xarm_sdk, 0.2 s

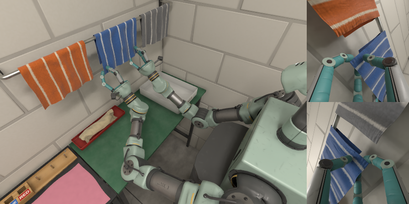R 739 -159 1194, 76 1 65, 65 1 -76, 30, tips 0 -24 146, 20 11 146, -20 11 146. L 728 36 1186, 77 1 64, -64 0 77, 24, tips 0 22 145, 17 -10 145, -17 -10 145. Base. Camera 152 390 1625, 45 -53 -72, -78 -63 -3
right.set_servo_cartesian([739.5, -159.3, 1193.7, -49.7, 0.0, -89.4])
right.set_gripper_position(182)
right.move_thumb(0.0, -24.4, 146.4)
right.move_index(19.5, 11.3, 146.0)
right.move_middle(-19.8, 11.4, 146.1)
left.set_servo_cartesian([727.9, 35.8, 1185.6, 49.9, 0.3, 90.2])
left.set_gripper_position(146)
left.move_thumb(0.0, 21.8, 145.1)
left.move_index(16.8, -9.8, 144.6)
left.move_middle(-16.9, -9.8, 144.5)
base.move(0.0, 0.0, 0.0)

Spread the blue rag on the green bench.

right.set_servo_cartesian([739.6, -159.3, 1193.6, -49.7, 0.0, -89.4])
right.set_gripper_position(188)
right.move_thumb(0.0, -22.7, 146.2)
right.move_index(18.4, 10.9, 145.9)
right.move_middle(-18.7, 10.8, 146.1)
left.set_gripper_position(196)
left.move_thumb(0.0, 23.8, 146.4)
left.move_index(19.5, -11.7, 146.0)
left.move_middle(-20.1, -11.7, 145.9)
